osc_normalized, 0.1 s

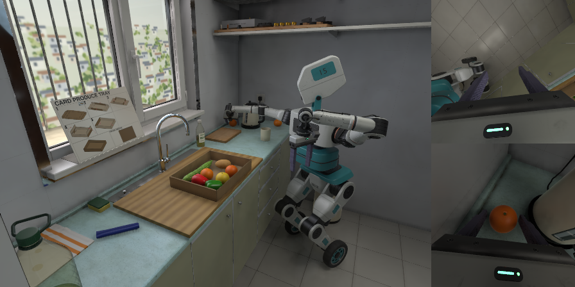R 101 -917 30, -48 -51 -72, -73 68 0, 92. L 439 263 173, 0 0 -100, 100 -1 0, 89. Base. Camera 1331 1089 761, -43 -83 -37, -88 47 -3

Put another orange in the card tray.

[0.000, 0.000, 0.000, 0.000, 0.000, 0.000, -0.40, 0.000, 0.000, 0.000, 0.000, 0.000, 0.000, -0.38, 0.000, 0.000, 0.000]
